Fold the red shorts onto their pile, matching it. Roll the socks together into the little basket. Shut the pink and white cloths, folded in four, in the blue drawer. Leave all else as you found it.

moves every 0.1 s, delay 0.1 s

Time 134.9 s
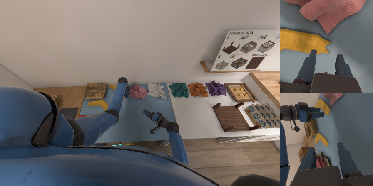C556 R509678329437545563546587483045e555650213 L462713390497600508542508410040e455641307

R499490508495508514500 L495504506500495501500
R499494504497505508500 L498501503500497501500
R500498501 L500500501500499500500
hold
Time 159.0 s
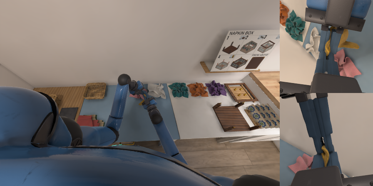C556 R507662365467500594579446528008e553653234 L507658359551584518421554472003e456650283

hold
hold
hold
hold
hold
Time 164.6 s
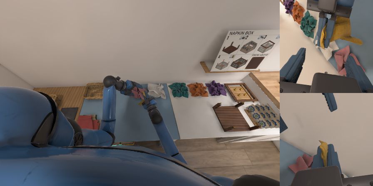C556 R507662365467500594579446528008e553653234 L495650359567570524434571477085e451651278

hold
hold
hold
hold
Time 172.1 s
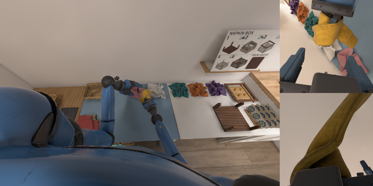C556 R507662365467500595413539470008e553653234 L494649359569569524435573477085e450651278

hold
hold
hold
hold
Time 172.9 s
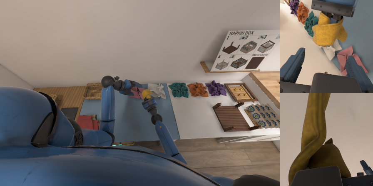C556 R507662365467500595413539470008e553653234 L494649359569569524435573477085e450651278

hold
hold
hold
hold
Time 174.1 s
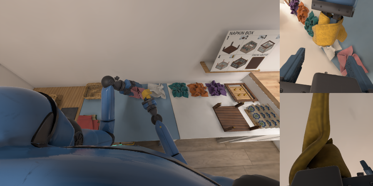C556 R507662365467500595413539470008e553653234 L494649359569569524435573477085e450651278

hold
hold
hold
hold
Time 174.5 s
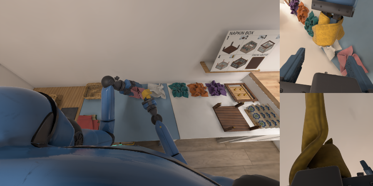C556 R507662365467500595413539470008e553653234 L494649359569569524435573477085e450651278

hold
hold
hold
hold
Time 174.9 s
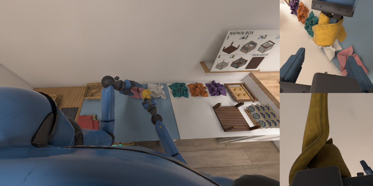C556 R507662365467500595413539470008e553653234 L494649359569569524435573477085e450651278

hold
hold
hold
hold
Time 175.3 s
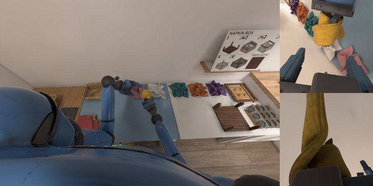C556 R507662365467500595413539470008e553653234 L494649359569569524435573477085e450651278

hold
hold
hold
hold
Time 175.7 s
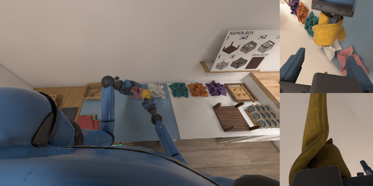C556 R507662365467500595413539470008e553653234 L494649359569569524435573477085e450651278

hold
hold
hold
hold
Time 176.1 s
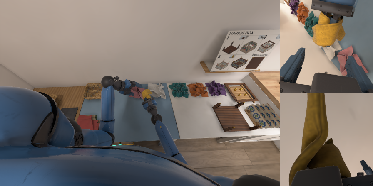C556 R507662365467500595413539470008e553653234 L494649359569569524435573477085e450651278

hold
hold
hold
R500499500504500488500
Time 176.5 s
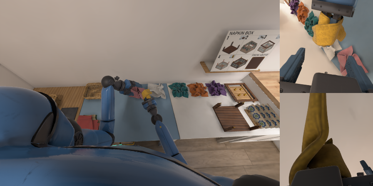C556 R507662365467500595413539470008e553653234 L494649359569569524435573477085e450651278

R500499500509500475500
R500499500510500471500
R500500500510500471500
R500500500510500471500
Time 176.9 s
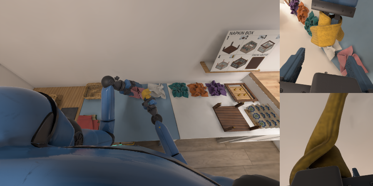C556 R507662365467500595432570477008e553653234 L494649359569569524435573477085e450651278

R500500500510500471500
R500500500510500471500
R500500500510500471500
R500499499510500471500
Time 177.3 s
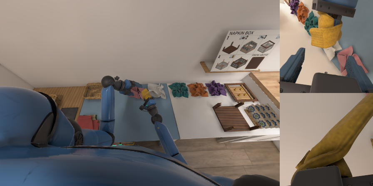C556 R507662365467500595470595489008e553653234 L494649359569569524435573477085e450651278

R500499499510500471500
R500500500510500471500
R500500500510500471500
R500500500510500471500
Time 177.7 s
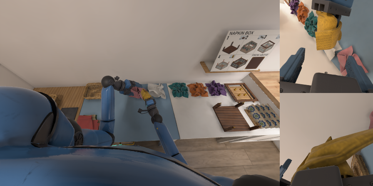C556 R507662365467500594514599505008e553653234 L494649359569569524435573477085e450651278

R500500500510500471500
R500499500510500471500
R500499500510500471500
R501500500511500471500
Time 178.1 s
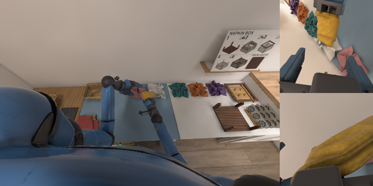C556 R507662365467500594555581519008e553653234 L494649359569569524435573477085e450651278

R500500500510500474500
R500500500506500484500
hold
hold
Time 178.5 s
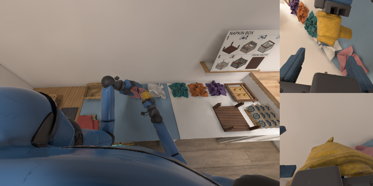C556 R507662365467500595577557527008e553653234 L494649359569569524435573477085e450651278

hold
hold
hold
hold
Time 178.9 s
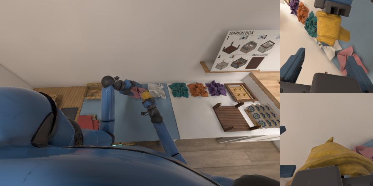C556 R507662365467500595577558527008e553653234 L494649359569569524435573477085e450651278

hold
hold
hold
hold
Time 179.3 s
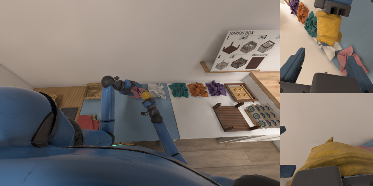C556 R507662365467500595577558527008e553653234 L494649359569569524435573477085e450651278

hold
hold
hold
hold
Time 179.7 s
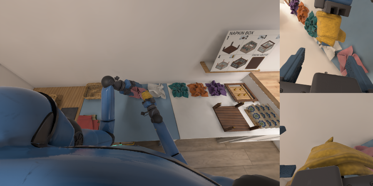C556 R507662365467500595577558527008e553653234 L494649359569569524435573477085e450651278

hold
hold
hold
hold
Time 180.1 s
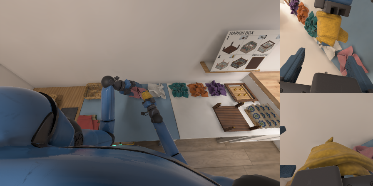C556 R507662365467500595577558527008e553653234 L494649359569569524435573477085e450651278

hold
hold
hold
hold
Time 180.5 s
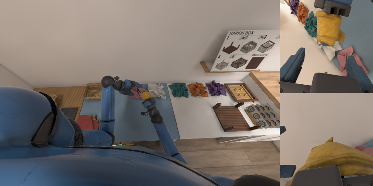C556 R507662365467500595577558527008e553653234 L494649359569569524435573477085e450651278

hold
hold
hold
hold
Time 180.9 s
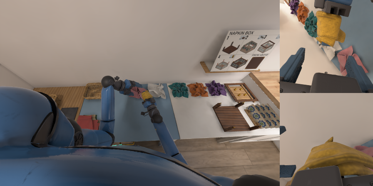C556 R507662365467500595577558527008e553653234 L494649359569569524435573477085e450651278

hold
hold
hold
hold
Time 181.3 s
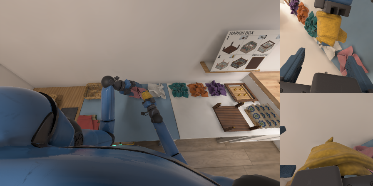C556 R507662365467500595577558527008e553653234 L494649359569569524435573477085e450651278

hold
hold
R500501500 L501502502500501501500
R500504501 L503505503499502503505
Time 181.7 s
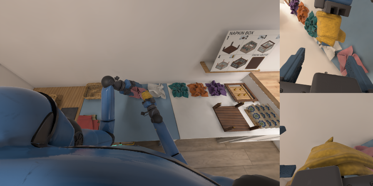C556 R507662365467500595577558527008e553653234 L494650360569569524435573478085e450651278

R500508503500501500500 L504507504499503504500
R501511504 L503508505499503505500
R501515505500502500500 L504510506498503506500
R501518505 L504511506498503507500
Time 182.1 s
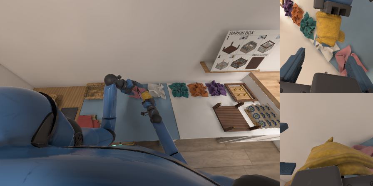C556 R507666366469500595578558526008e552653236 L496653361565574520429568479090e451651281

R502520505500502499500 L504511506498503507500
R502520504500502499500 L505512505498503507500
R502521504500502500500 L505512504498502508500
R503521504500502499500 L506512503498502508500
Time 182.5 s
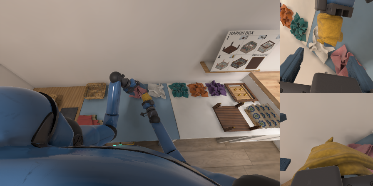C556 R508675368471500596579557524008e551652239 L498658364557581514422559481090e453649286

R503520503500502499500 L506512503498501508500
R503520502500502500500 L506514503498500508500
R502518501500502500500 L507515502498500508500
R502516500500502499500 L508516502498500508500
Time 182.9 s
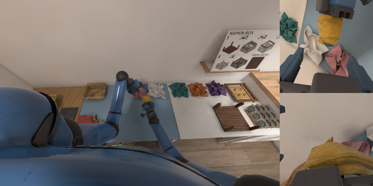C556 R509684369474499597580557522008e549652244 L501664365547588511415548480090e456648289

R503514500500502499500 L509517501498500509500
R502511500 L509517501498500509500
R501507500 L509516501498500509500
R501504500500501500500 L509516501498500509500
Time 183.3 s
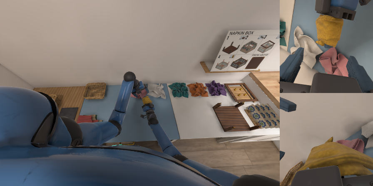C556 R510690369476500597581556520008e548651247 L505672366535593508409536479090e459647291

R501502500 L507515501498500508500
L506514501499500507500
L505514500499500507500
L505514498499500507495
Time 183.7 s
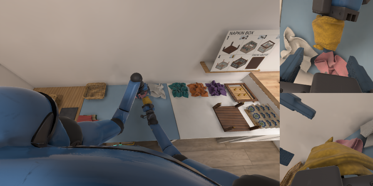C556 R510691370477500597581556519008e548651247 L508679366523597506405524478090e463646293

L505513497498500506500
L504512496498499506500
R500500500 L504512495499500506500
L504512495499500506500
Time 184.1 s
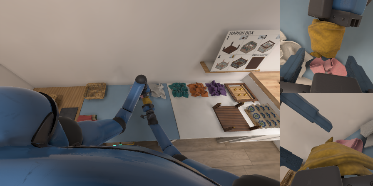C556 R510691370477500597581556519008e548651247 L510685365513599503404514477085e466645294

L503512495499500506500
L503511495499500506500
L503510495499500505500
L503508495499500504500
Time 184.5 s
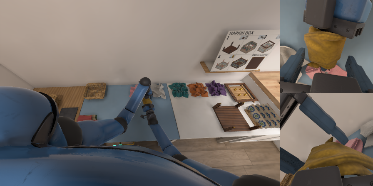C556 R510691370477500597581556519008e548651247 L511690363504600501403504477085e468645294

L502506496499500503500
L501505497499500502500
hold
hold
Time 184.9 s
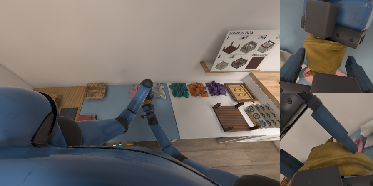C556 R510691370477500597581556519008e548651247 L512693361500600500403500477085e470644294

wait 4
L500500500500500500489
L501500500
hold
hold
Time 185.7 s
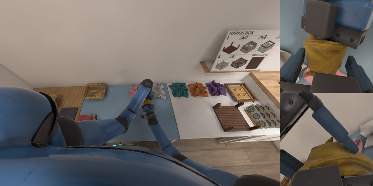C556 R510691370477500597581556519008e548651247 L512693361500600500403500477084e470644294

L500500500500500500489
L501500500
hold
L501499500
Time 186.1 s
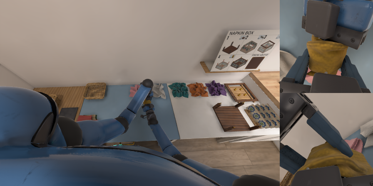C556 R510691370477500597581556519008e548651247 L513693361500600500403500477063e470644295

L501499500500500500490
hold
hold
hold
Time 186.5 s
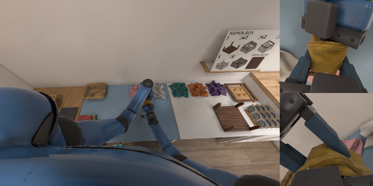C556 R511691370477500597581556519008e548651247 L513693361500600500403500477056e470644295

R499500500500500500510 L501500500501500500496
R499500500500500500507
hold
hold
